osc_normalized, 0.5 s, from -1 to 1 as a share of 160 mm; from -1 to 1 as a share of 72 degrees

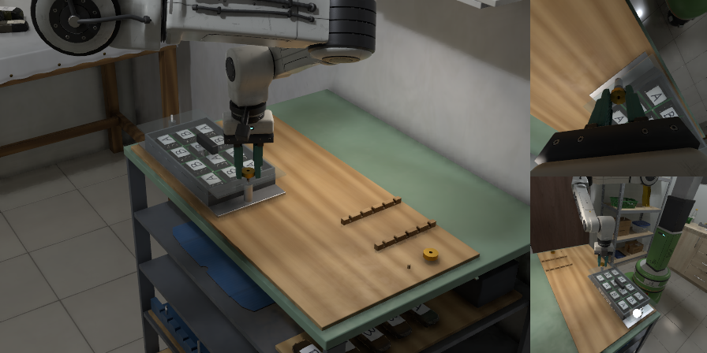R 675 180 87, 0 0 -100, -92 39 0, 26. Base. Camera 73 -993 871, 41 75 -52, 88 -47 1

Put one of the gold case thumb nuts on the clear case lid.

[0.000, 0.001, -0.041, 0.000, 0.000, -0.076, 0.57, 0.000, 0.000, 0.000]
